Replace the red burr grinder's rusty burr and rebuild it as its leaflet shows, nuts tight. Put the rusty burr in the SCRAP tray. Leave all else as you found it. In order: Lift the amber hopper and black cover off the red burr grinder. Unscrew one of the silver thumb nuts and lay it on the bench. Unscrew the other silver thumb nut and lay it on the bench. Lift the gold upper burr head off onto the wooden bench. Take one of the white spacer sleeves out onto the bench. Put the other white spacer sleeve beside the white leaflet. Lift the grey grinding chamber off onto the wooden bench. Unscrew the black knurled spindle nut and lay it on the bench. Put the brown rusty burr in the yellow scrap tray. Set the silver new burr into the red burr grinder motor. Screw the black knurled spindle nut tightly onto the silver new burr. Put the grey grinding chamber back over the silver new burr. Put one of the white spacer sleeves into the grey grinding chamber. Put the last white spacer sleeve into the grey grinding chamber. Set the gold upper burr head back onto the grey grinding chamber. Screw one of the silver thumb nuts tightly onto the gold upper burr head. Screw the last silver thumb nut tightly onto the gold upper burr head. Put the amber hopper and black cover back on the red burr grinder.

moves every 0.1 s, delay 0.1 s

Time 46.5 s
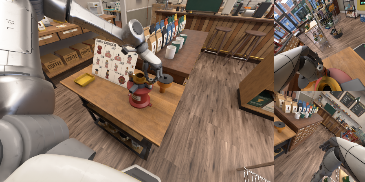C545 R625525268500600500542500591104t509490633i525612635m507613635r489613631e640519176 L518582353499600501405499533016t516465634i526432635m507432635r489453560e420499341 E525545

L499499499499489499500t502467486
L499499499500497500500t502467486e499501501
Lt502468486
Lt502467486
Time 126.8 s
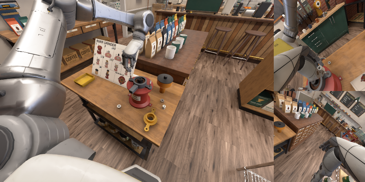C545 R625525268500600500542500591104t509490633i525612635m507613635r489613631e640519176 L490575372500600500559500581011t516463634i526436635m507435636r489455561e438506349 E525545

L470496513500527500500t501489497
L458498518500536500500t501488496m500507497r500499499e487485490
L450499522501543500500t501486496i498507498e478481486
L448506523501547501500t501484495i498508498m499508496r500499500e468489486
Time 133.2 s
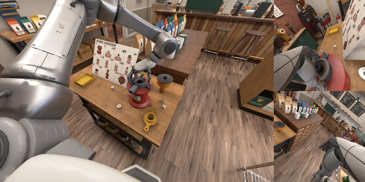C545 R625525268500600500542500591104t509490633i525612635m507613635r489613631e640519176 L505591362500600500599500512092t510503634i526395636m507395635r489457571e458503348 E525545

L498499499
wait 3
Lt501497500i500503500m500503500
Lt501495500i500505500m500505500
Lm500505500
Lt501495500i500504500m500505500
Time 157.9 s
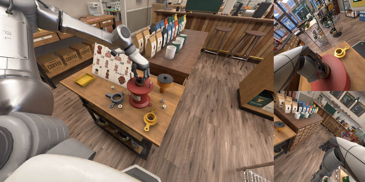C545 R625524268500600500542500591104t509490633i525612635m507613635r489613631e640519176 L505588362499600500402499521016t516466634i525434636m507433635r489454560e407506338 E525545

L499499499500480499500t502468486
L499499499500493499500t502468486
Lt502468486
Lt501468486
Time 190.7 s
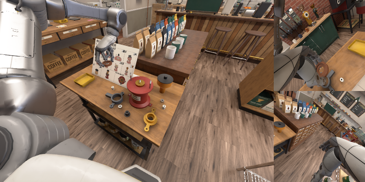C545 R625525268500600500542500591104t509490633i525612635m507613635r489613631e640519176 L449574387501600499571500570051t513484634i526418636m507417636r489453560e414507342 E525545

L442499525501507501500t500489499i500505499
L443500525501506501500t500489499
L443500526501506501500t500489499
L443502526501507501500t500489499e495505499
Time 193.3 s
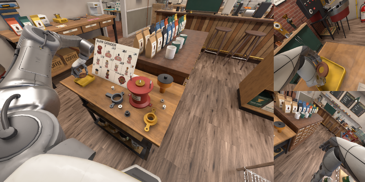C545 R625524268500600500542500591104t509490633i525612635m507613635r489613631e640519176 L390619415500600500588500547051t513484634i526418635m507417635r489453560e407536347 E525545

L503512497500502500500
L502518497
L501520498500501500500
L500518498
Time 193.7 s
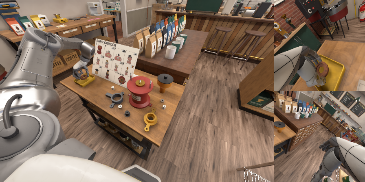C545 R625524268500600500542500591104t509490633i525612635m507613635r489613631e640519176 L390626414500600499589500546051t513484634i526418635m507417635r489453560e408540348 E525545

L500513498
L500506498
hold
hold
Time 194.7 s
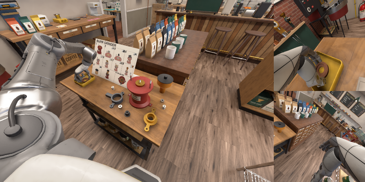C545 R625524268500600500542500591104t509490633i525612635m507613635r489613631e640519176 L390631414500600500589500546053t513486634i526417636m507417635r489453560e408542348 E525545

L499499499t500501500i500498500m500498500
Lt500502500i500496500m500496500
L499498499t500502500i500496500m500496500
L500491499
L500480499t500499500r500501503
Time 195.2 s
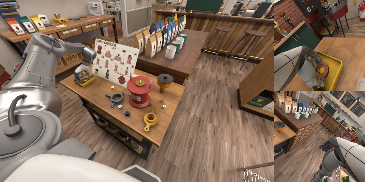C545 R625524268500600500542500591104t509490633i525612635m507613635r489613631e640519176 L390630414500600500589500546059t512488634i526413635m507413635r489453560e408542348 E525545

L500466499500501500500r500502506
L501454498t500498500r500503507
L500444499r500502507e498470494
L500438499
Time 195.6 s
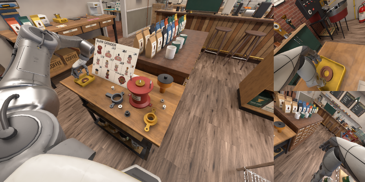C545 R625524268500600500542500591104t509490633i525612635m507613635r489613631e640519176 L390617414500600500589500545059t512487634i526412635m507412635r489456566e405533346 E525545

L501435499r500500503
L502436499
L508437498
L518441497
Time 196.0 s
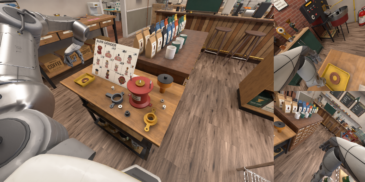C545 R625525268500600500542500591104t509490633i525612635m507613635r489613631e640519176 L391587414500600501589499545058t512486634i526412635m507412635r489456571e404517341 E525545

L534451495499501500500
L549464494
L559480493499501501500e524486506
L563492492e527490509
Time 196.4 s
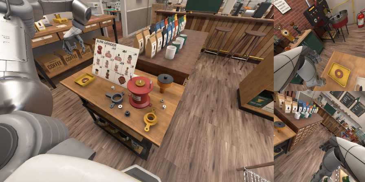C545 R625525268500600500542500591104t509490633i525612635m507613635r489613631e640519176 L407568412500600500590499544058t512486634i526412635m507412635r489456571e410509341 E525545

L564498492499502500500
L565499492
L564500491
L565500491500502499500
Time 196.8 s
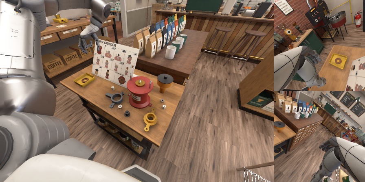C545 R625525268500600500542500591104t509490633i525612635m507613635r489613631e640519176 L431567409499600500591501542058t512486634i526412635m507412635r489456571e418507344 E525545

L565501492e541498511
L564500492499502500500e548495509
L564500492e549499508
L564500492500501499500e548504508
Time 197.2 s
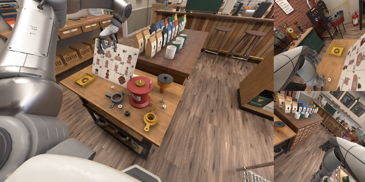C545 R625524268500600500542500591104t509490633i525612635m507613635r489613631e640519176 L459567406499600500592501540058t512486634i526412635m507412635r489456571e435505348 E525545

L563500492500501499500e550505505
L562501492500502499500e555504502
L561505492e557508500
L559513492500502500500e556516499
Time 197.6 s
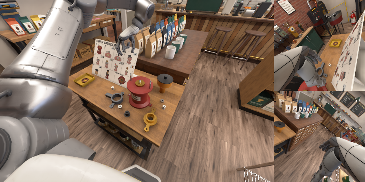C545 R625525268500600500542500591104t509490633i525612635m507613635r489613631e640519176 L491567403499600500593501538058t512486634i526412635m507412635r489456571e463507349 E525545

L549529493e546525500
L536545495500501499500
L520556497
L507562499
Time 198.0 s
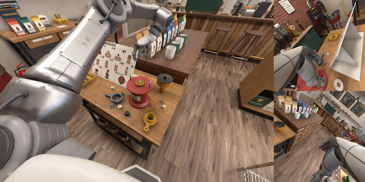C545 R625525268500600500542500591104t509490633i525612635m507613635r489613631e639519176 L509579400498600499593502536058t512486634i526412635m507412635r489456571e476515350 E525545

L500564499
L498563499
L498560499
L498554499
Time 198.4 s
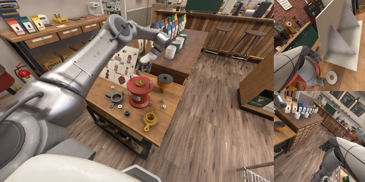C545 R625525268500600500542500591104t509490633i525612635m507613635r489613631e640519176 L512610400499600499593501536058t512486634i526412635m507412635r489456571e480535353 E525545

L498540499
L498525499
L498511499
hold
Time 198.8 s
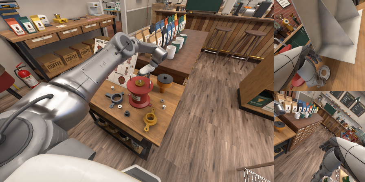C545 R625525268500600500542500591104t509490633i525612635m507613635r489613631e640519176 L512625400499600499593501536058t512486634i526412635m507412635r489456571e481543353 E525545

hold
L499499499
L499500499t500502500i499498500m500498500
L499502497t499504500i499495500m500495500
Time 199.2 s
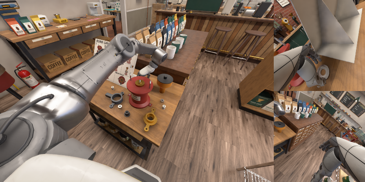C545 R625525268500600500542500591104t509490633i525612635m507613635r489613631e640519176 L512626400499600499593501536058t512486634i526412635m507412635r489456571e481544353 E525545

L500505496
L500508496i500497500
L500509497
L500509498
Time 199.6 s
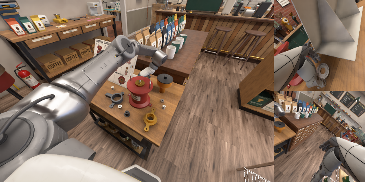C545 R625525268500600500542500591104t509490633i525612635m507613635r489613631e640519176 L512629399499600499593501536067t512490634i525407636m507407635r489456571e481545353 E525545

L499508499
L499504499
hold
Lt500501500
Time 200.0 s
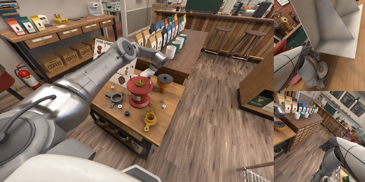C545 R625525268500600500542500591104t509490633i525612635m507613635r489613631e640519176 L513632399500600500593501536067t512490634i525407636m507407635r489456571e482548353 E525545

hold
Lt500499500i500501500m500502500
Lt501496500i500505500m500505500
hold
Li500505500m500505500
Lt501496500i500505500m500505500
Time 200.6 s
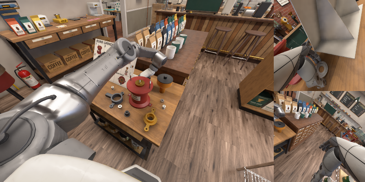C545 R625525268500600500542500591104t509490633i525612635m507613635r489613631e640519176 L513632399500600500593501536061t512489634i525411636m507411635r489456571e482548353 E525545

Lt501496500m500505500
Lt501496500i500505500m500501500
Lt501495500i500505500m500499500
Li500505500
Lt500498500i500501500m500501500
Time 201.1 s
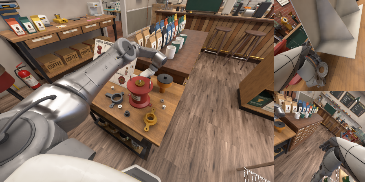C545 R625525268500600500542500591104t509490633i525612635m507613635r489613631e640519176 L513632399499600500593501536054t513486634i526416636m507414635r489456571e482548353 E525545

Lt500494499i500503499m500504499r500500499
Lt500490499i500505499m500506499r500500497
L498500499t500490499
L498496499t501489499i499506499r500500497
L498489499t501489499r500500497
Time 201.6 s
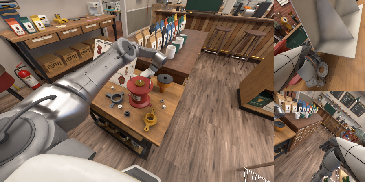C545 R625525268500600500542500591104t509490633i525612635m507613635r489613631e640519176 L513632399500600500593501536052t513485634i526417635m507417635r489456568e482548353 E525545

L498475499t501489499m500505499r500500497
L498462499t501489499r500500497
L498449499t500489499r500499497
L499441498t500489499r500499497
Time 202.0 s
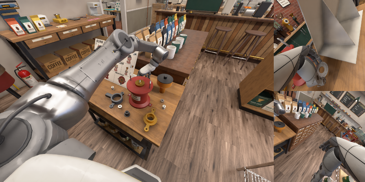C545 R625525268500600500542500591104t509490633i525612635m507613635r489613631e640519176 L513619398499600500593501536052t513485634i525417635m507417635r489456564e480540353 E525545

L498438494500498500500t500489499r500499497
L496439489500495500500t500489499i500505500r500499498
L494442481499490500500t500489499
L492447471499486500500t500489499r500498499e483467495
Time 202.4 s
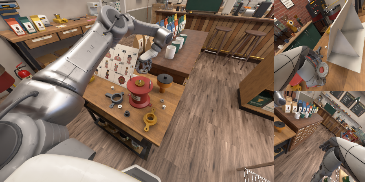C545 R625525268500600500542500591104t509490633i525612635m507613635r489613631e640519176 L512593395500600501591500541052t513485634i526417635m507417635r489455561e475523352 E525545

L489462458499480500500t500489499e473469495
L487478448499475500500t500489499
L486492445498473500500t500489499
L487499448498474500500t500489499
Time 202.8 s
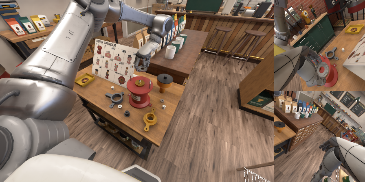C545 R625525268500600500542500591104t509490633i525612635m507613635r489613631e640519176 L508579376500600501574499567051t513485634i526417636m507417635r489453560e462509350 E525545

L490503461498480500500t500489499i499506499
L493505475498488499500t500489499
L496509488498494499500t501489499
L498512496t501489499
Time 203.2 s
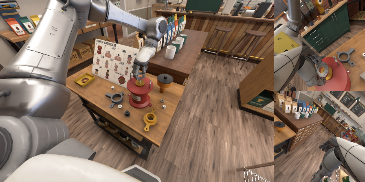C545 R625525268500600500542500591104t509490633i525612635m507613635r489613631e640519176 L505582362500600501555499584051t513485634i526417635m507417635r489453560e448507350 E525545

L499509499t501489499
L499503500499500500500t501489499
hold
hold
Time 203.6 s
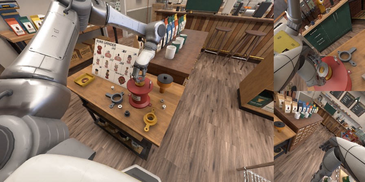C545 R625525268500600500542500591104t509490633i525612635m507613635r489613631e640519176 L505584361500600499554501584051t513485634i526417635m507417635r489453560e448508351 E525545

hold
L498499499
L497500499
hold
hold
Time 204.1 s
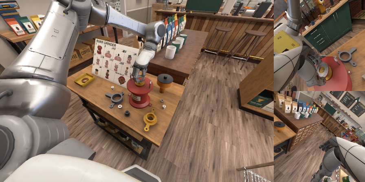C545 R625525268500600500542500591104t509490633i525612635m507613635r489613631e640519176 L504584361500600499554501584051t513485634i526417635m507417635r489453560e448508351 E525545

hold
L499504499e504500500
L499509499
L499511499
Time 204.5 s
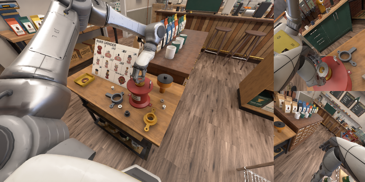C545 R625525268500600500542500591104t509490633i525612635m507613635r489613631e640519176 L504586361500600499554501584051t513485634i526417635m507417635r489453560e449508351 E525545

L499512499
L499510499
L498506499
L498502499
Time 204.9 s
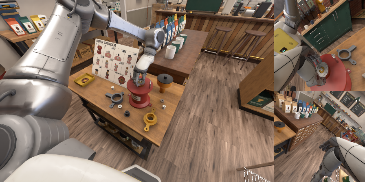C545 R625525268500600500542500591104t509490633i525612635m507613635r489613631e640519176 L505591361500600499554501584051t513485634i526417635m507417635r489453560e449511352 E525545

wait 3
Lt500494500i499503500m500502500
L499500500500499500500t500501500i500501500m500501500
Li500499500m500499500
hold
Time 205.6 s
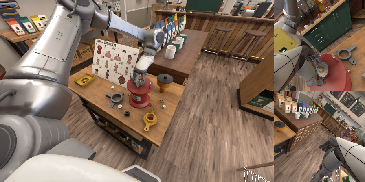C545 R625525268500600500542500591104t509490633i525612635m507613635r489613631e640519176 L504591361500600499554501584053t513486634i526417636m507416635r489453560e449511352 E525545

Lt500501500i500499500m500499500
Li500499500m500499500
L498499499t500502500i500498500m500498500
L498498499t500501500
L499493499t500499500i500498500r500502504
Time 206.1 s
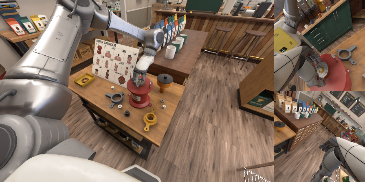C545 R625525268500600500542500591104t509490633i525612635m507613635r489613631e640519176 L504591361500600499554501584057t512488634i526414635m507414635r489453560e449511352 E525545

L499488499r500501505
L499480499t500498500r500501506
L499474499r500501506
L498477500m499499500
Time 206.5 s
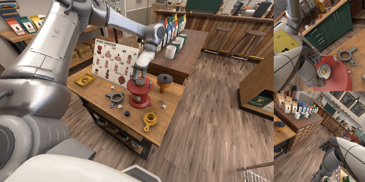C545 R625525268500600500542500591104t509490633i525612635m507613635r489613631e640519176 L505583361500600499554501584057t513486634i526413635m507413635r489455567e448507350 E525545

L498485500r500502504
L499493499
hold
L499499500
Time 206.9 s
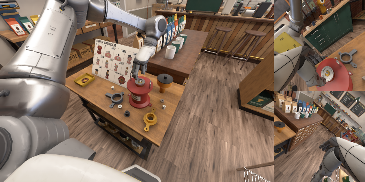C545 R625525268500600500542500591104t509490633i525612635m507613635r489613631e640519176 L505579361500600499554501584057t513486634i526413635m506413635r489457571e448506350 E525545

hold
L498500499500499500500t500498500i500502500m500501500
L495500494500493500500t501495500i500505500m500505500
L491499489500485500500t501492500i500509500m500508500e485497498
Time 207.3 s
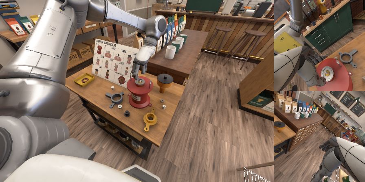C545 R625525268500600500542500591104t509490633i525612635m507613635r489613631e640519176 L504579361500600499552501585055t513485634i526414635m506413635r489457571e448506350 E525545

L484499481500473500500t502490500i500505500m500510500e468495494
L479500472500461499500t501496500i500505500m500505500e450496490
L475502467500453499500t501497500i500504500m500504500e436498484
L474505465500450499500t500501500i500501500m501500500e431499477
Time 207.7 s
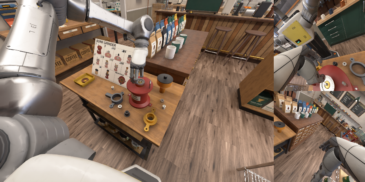C545 R625525268499600500542500591104t509490633i525612635m507613635r489613631e640519176 L498580351500600501508500600038t514476634i526422636m506423635r489457571e433504347 E525545

L474512465499449499500t500495499i499502499m500503499r500499499e427510473
L475521466499450499500t500499500i500502500m500501500r500499500e428519470
L479535471499458499500i500501500m500500501e444527476
L485547478499469499500t500496500i500502500m500501500r500500499e463527486
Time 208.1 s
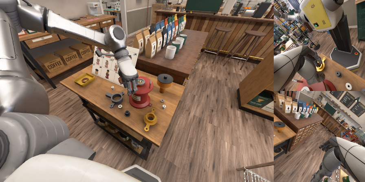C545 R625524268500600500542500591104t509490633i525612635m507613635r489613631e641519176 L487590336499600501433499574034t514475634i526425635m507424635r489456571e398509333 E525545

L492554488499483499500t500499500i500501500m500501500r500501501
L497556496500494499500t500498500i500501500m500502500r500501500
L499555499t500501500i500499500m500500501r500500501
L499550499
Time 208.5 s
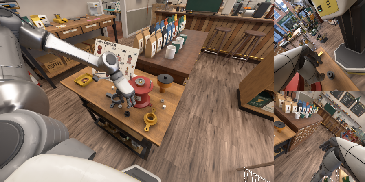C545 R625525268500600500542500591104t509490633i525612635m507613635r489613631e640519176 L485611333499600500422499563031t515473634i526426635m507426635r489457571e395517335 E525545

L498536498m500499500
L498522498
L499510499
hold
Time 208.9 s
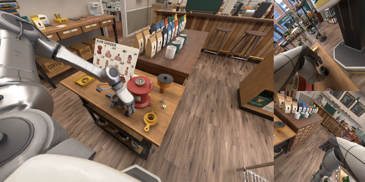C545 R625524268500600500542500591104t509490633i525612635m507613635r489613631e640519176 L485625333499600500422500563032t515473634i526425635m507425636r489456572e399526341 E525545

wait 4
L500499499
hold
hold
hold
L499504500
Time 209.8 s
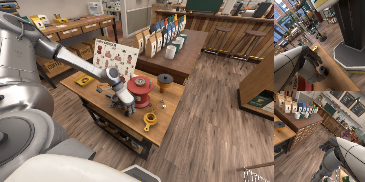C545 R625525268500600500542500591104t509490633i525612635m507613635r489613631e640519176 L485625333500600500422500563032t515473634i526425635m507425636r489456572e399526341 E525545

L499509500
L499511500
L500510499
L500506499
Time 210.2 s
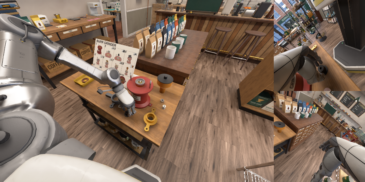C545 R625525268500600500542500591104t509490633i525612635m507613635r489613631e640519176 L485629333500600500422500563032t515473634i526425635m507425636r489456572e400528342 E525545

hold
hold
hold
Lt500497500i500503500m500504500
Lt501496500i500506500m500505500
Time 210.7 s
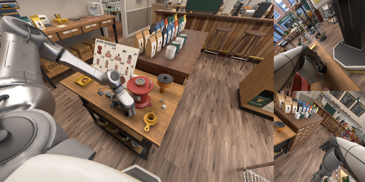C545 R625524268500600500542500591104t509490633i525612635m507613635r489613631e640519176 L485630333500600500422500563032t515473634i526425635m507425636r489456572e400529342 E525545

Li500506500m500506499
Lt501497500i500504500m500506499
Lt500497500i500505500m500505500
hold
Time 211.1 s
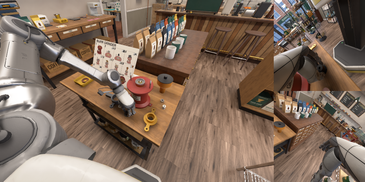C545 R625525268500600500542500591104t509490633i525612635m507613635r489613631e640519176 L485630333500600500422500563022t515469634i526431635m507431635r489456572e400529342 E525545

Lt501489497i499505498m500504498r500500499
Lt502476492i498510496m499509495r500500497
Lt504467486i497514494m499514492
Lt503469487r500500497
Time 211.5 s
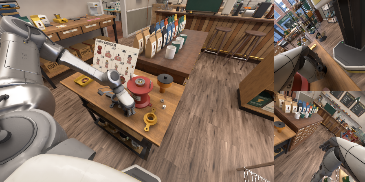C545 R625525268500600500542500591104t509490633i525612635m507613635r489613631e640519176 L485630333500600500422500563017t516467633i526433635m506434634r489456570e400529342 E525545

L499494499t503469487i498517494m500515493r500500497
L499486499t503469487r500500497
L500471499500497499500t503469487r500500497
L500454499500494499500t503470487i496516494r500499497
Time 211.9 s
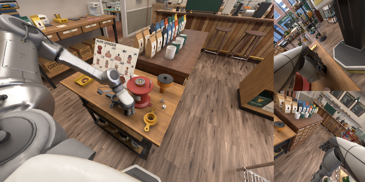C545 R625525268500600500542500591104t509490633i525612635m507613635r489613631e640519176 L485628333500600500422500563016t516466633i527433635m507434634r489456566e399527341 E525545

L500443500500492500500t502472489i496515495m499514494r500499497
L501437502500491500500t502473489i497514495r500499497
L504436506499488500500t502474490m499513494
L507437511499485500500t502475490r500499498
